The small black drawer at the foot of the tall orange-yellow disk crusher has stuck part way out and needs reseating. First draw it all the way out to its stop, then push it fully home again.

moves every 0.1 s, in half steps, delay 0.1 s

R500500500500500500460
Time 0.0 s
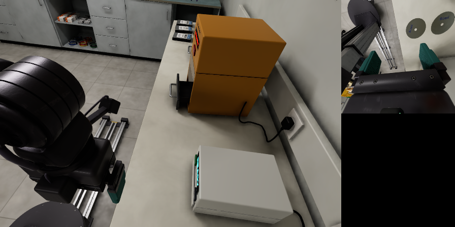C545 R472579283500600500599500486094e447530288

R503500512500500497460
R508500533501500496460
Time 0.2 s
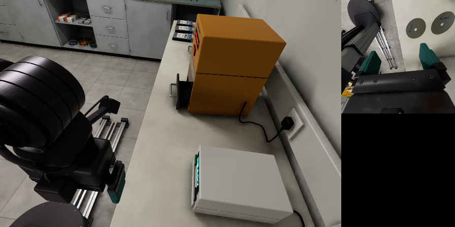C545 R472579284500600500599500486093e447530289

R513500560499498492500
R519500584498498489460
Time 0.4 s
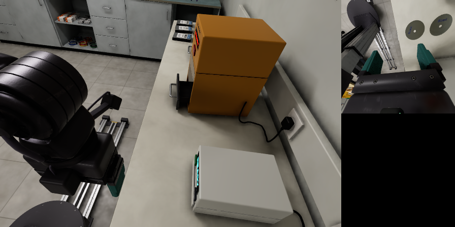C545 R473579288502600499599498486075e447530293

R525498604498498486460
R526498615499498484460
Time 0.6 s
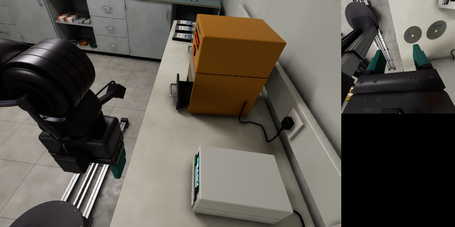C545 R475579298507600498599493487057e447530301

R527498620500496483500
R528496623500496483500
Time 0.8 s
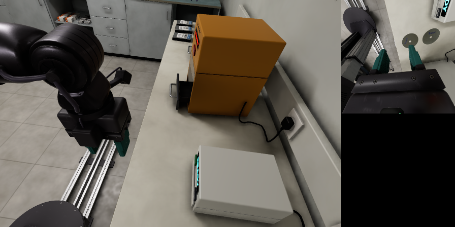C545 R478578309512599498599488488039e447530310

R528496626500496483500
R528494623500498483500
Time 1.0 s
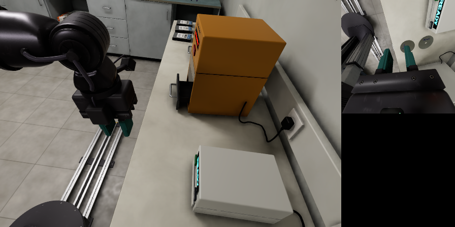C545 R480578321517598498598483490026e447530319

R528494623500498483500
R528492623500498483500
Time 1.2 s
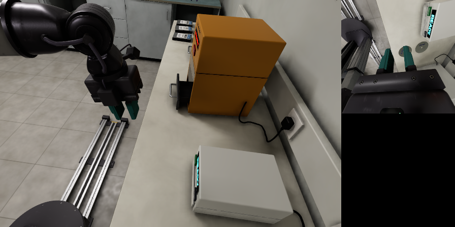C545 R483577332523597497597477490026e447530328

R528492626500496483500
R528492626500496483500
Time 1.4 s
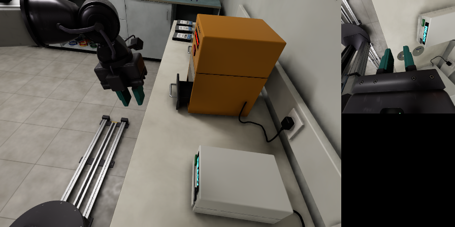C545 R486577344528596497596472491026e448530338

R526490625500496483500
R526490625500498483500
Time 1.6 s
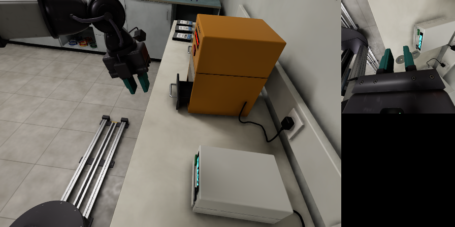C545 R488576355533594497594467492026e449530347

R528488626500496483500
R528488626500496483500
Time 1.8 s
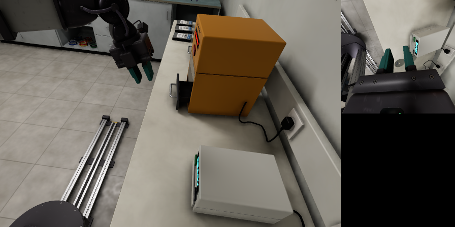C545 R491575367538592497592462493026e449530357

R528488626500496483500
R525488626499498482500
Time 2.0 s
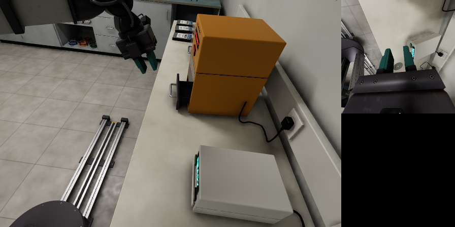C545 R493574379543590498590457494026e450530367

R525486626499498482500
R525486626500496483500
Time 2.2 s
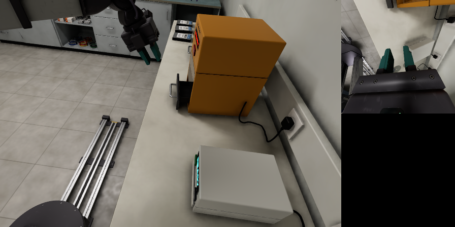C545 R495573391549587497587451495026e451530378

R524486615499496484500
R522486604501496486500
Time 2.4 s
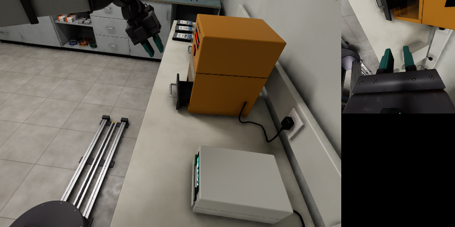C545 R498571402553585498585447496026e452530388

R516488582501498488500
R510490563502498491500
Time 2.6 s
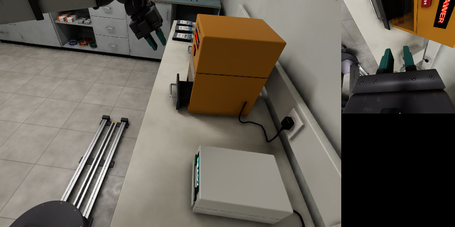C545 R499570411556583498582444497026e453530395

R507494540
R505496524500500497500
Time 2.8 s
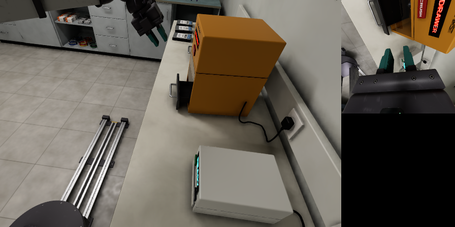C545 R500570415558581498581442497026e453530399

R503498510
hold
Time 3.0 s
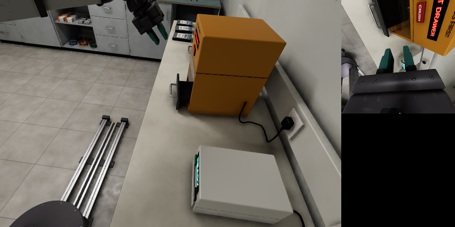C545 R501570416559581498581441497026e453530401

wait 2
R500502500
R500508500e500508500
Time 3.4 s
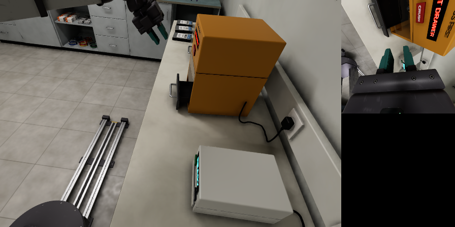C545 R500570416559581498581441497026e453530401

R500518500e500518500
R500530500e500530500
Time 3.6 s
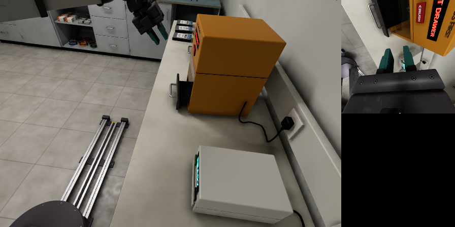C545 R500570416559581498581441497026e453531401

R500542500e501540498
R500552500e501548498
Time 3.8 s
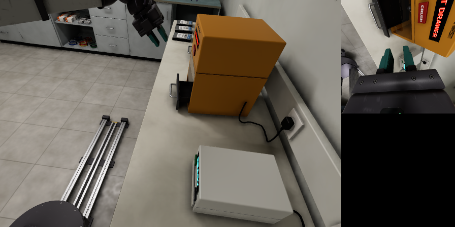C545 R500573416559581498581441497026e453535401

R500560500e503552500
R500564500e506552499
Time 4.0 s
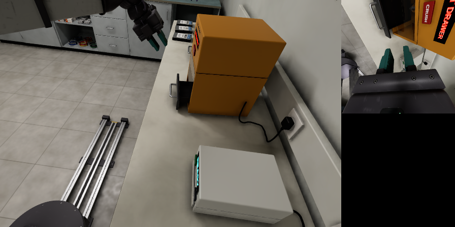C545 R500578416558581498581442497026e453540401

R500562500e506552499
R500562500e503550500
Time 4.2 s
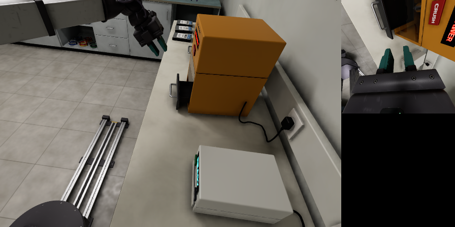C545 R500584416557582498582443497026e454545401

R500560500e501552498
R500560500e501552498
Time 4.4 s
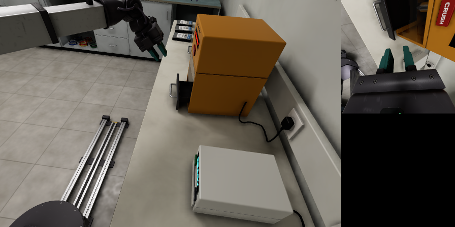C545 R500589416557582498582443497026e454550401

R500562500e503552500
R500562500e503550500
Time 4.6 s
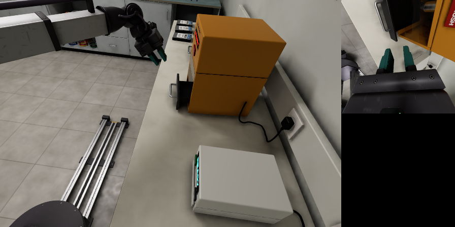C545 R500594416557582498582443497026e454555401

R500562500e503552500
R500560500e501552498
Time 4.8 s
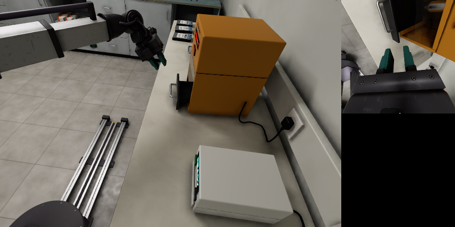C545 R501599416557582498582443497026e454560401

R500560500e500552500
R500560500e500550500
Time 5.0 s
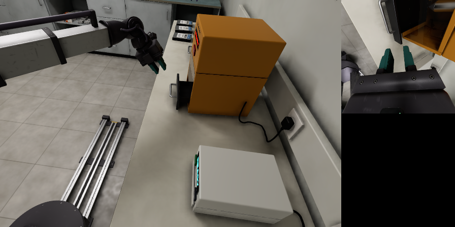C545 R501604416557582498582443497026e454565401

R500560500e500550500
R500562500e501552498
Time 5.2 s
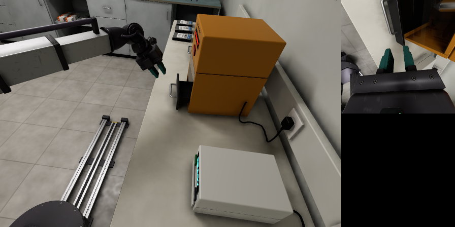C545 R501609416557582498582443497026e454570401

R500560500e500550500
R500560500e500550500
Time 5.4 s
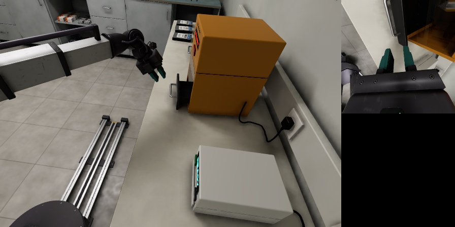C545 R501614416557582498582443497026e454575401

R500560500e500552500
R500560500e500552500
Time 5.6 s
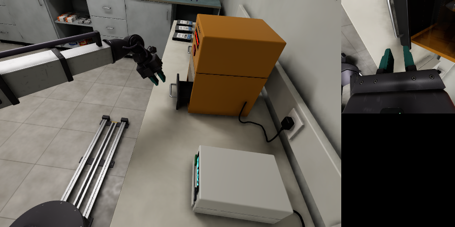C545 R501619416557582498582443497026e454580401

R500560500e500552500
R500558500e500550500
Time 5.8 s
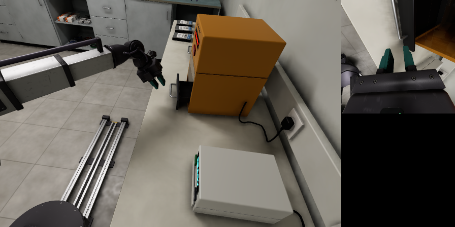C545 R501624416557582498582443497026e454585401

R500556500e498552499
R500548500e496552499
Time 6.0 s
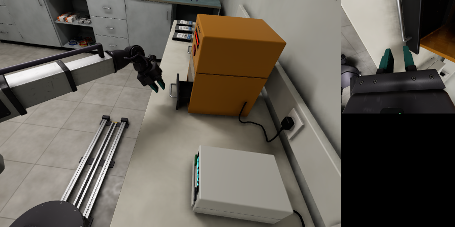C545 R501629416557582498582443497026e454590401

R500536500e496540499
R500522500e497524500
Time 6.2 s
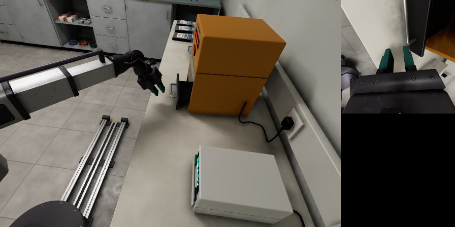C545 R501633416558581498581442497026e453594401

hold
R500502500
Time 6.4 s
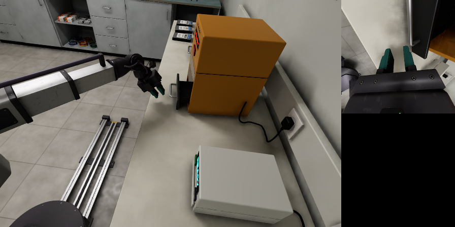C545 R501635416559581498581441497026e453595401

hold
hold
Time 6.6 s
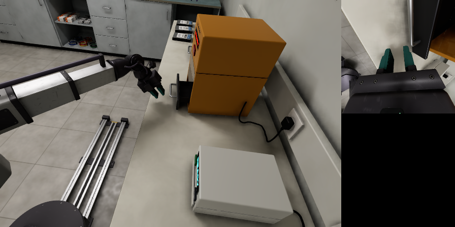C545 R501635416559581498581441497026e453595401

R508500509
R516500519
R526502529
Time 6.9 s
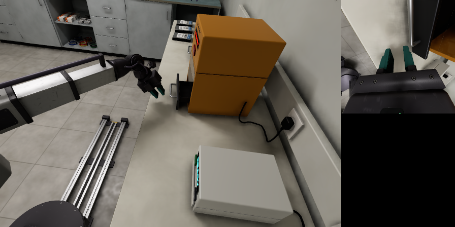C545 R501635417559581498581441497026e455595402

R532502534
R535500536
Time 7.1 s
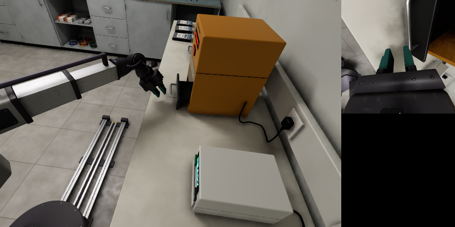C545 R504635420559581498581441497026e457596405

R536500535
R532500527
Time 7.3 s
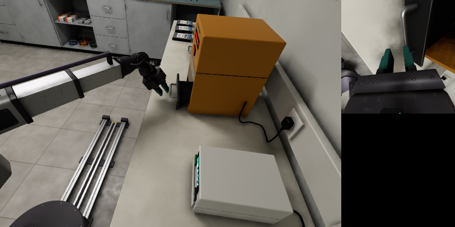C545 R507635424559581498581441497026e461596409

R528500519
R523506510501500506500
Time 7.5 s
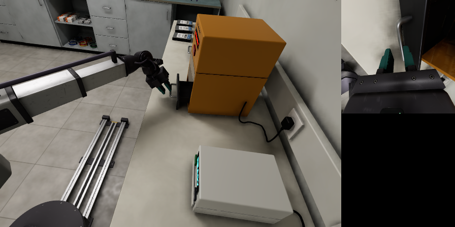C545 R510635426558581498581441497026e464596411

R519512504500500513500
R514518501500500520500
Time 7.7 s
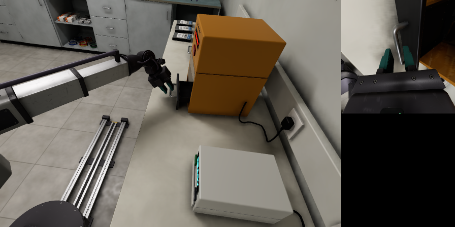C545 R512636427557582498582443497026e467596411

R508520499501500526500
R503518500500500523500
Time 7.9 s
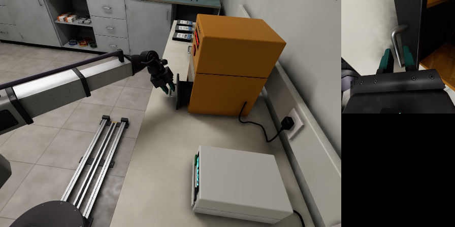C545 R514637427551586498586449497026e471596412

R502514501501500518500
hold
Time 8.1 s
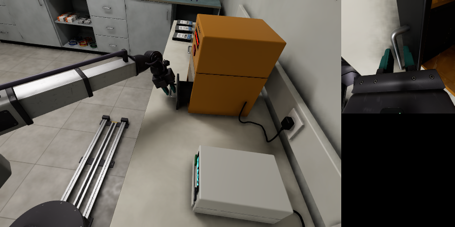C545 R514639427545589498589455497026e473595412

R500504500
hold
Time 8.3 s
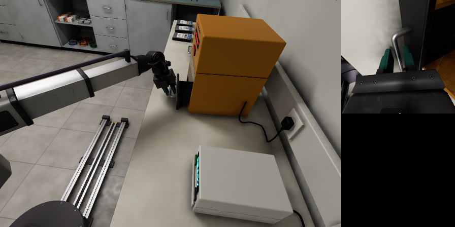C545 R514640427542591498591458496026e474595412

R500500500500500500474
hold
hold
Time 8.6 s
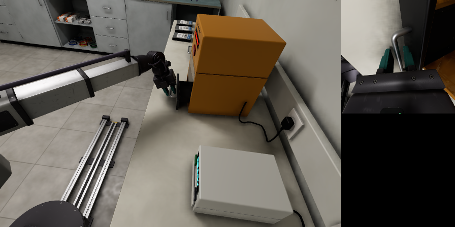C545 R514640427542591498591458496026e474595412

hold
hold
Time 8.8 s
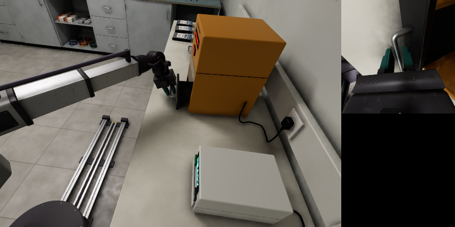C545 R514640427542591498591458496014e474595412

hold
hold
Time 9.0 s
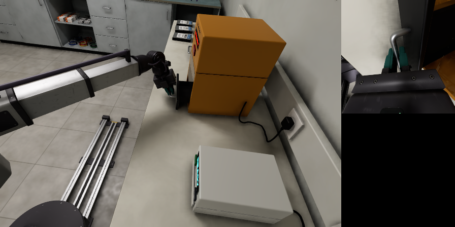C545 R514640427542591498591458497010e474595412

hold
R488502499
R474502501
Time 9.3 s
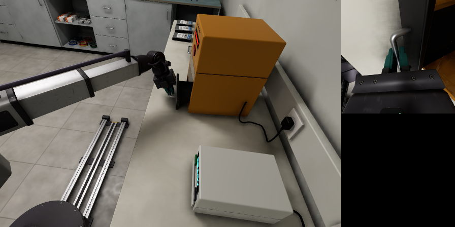C545 R514640427542591498591458497010e474595412

R454502501
R439502502
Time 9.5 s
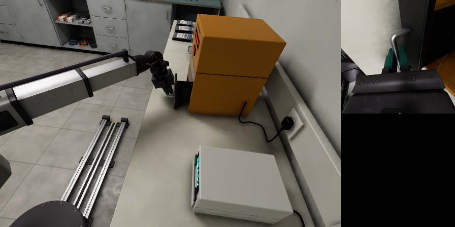C545 R510640427542591498591458497010e470596412

R423502502
R418502503
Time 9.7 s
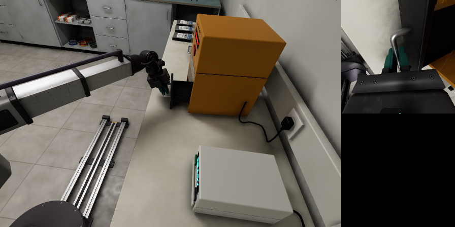C545 R503640427542591498590458497010e464596411

R418502503
R423502502
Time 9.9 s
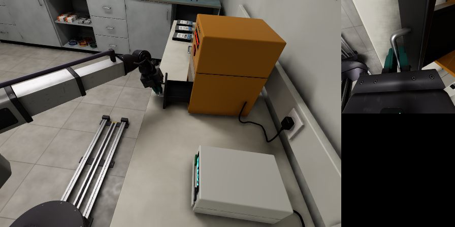C545 R495640428543590498590457497010e457596411

R434502501
R446502502
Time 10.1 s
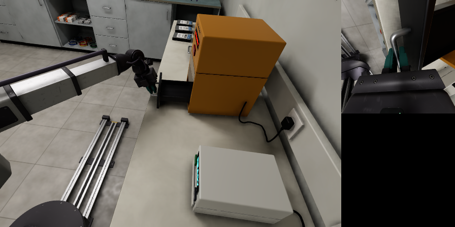C545 R489640428543590498590457497010e450596411

R462502501
R472502501
